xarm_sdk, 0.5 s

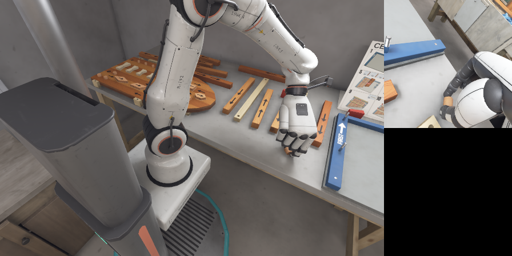R 338 -347 881, 0 0 -100, -86 -50 0, 3, tips 16 52 176, 23 90 177, 10 64 89, -15 61 79, -31 60 73. Base. Camera -234 -299 1409, 60 41 -69, 55 -83 -1
arm.set_servo_cartesian([337.9, -347.1, 881.4, -179.8, -0.1, -59.9])
arm.set_gripper_position(20)
arm.move_thumb(16.4, 52.2, 175.8)
arm.move_index(22.6, 90.0, 177.4)
arm.move_middle(9.6, 63.6, 89.0)
arm.move_ring(-14.8, 60.5, 79.3)
arm.move_little(-31.4, 59.6, 72.5)
base.move(0.0, 0.0, 0.0)

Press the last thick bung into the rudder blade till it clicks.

arm.set_servo_cartesian([338.0, -347.2, 881.1, -179.8, -0.1, -59.9])
arm.set_gripper_position(28)
arm.move_thumb(16.3, 51.0, 175.8)
arm.move_index(22.6, 91.2, 177.4)
arm.move_middle(9.6, 63.6, 88.9)
arm.move_ring(-14.7, 60.7, 79.0)
arm.move_little(-30.5, 59.1, 73.1)
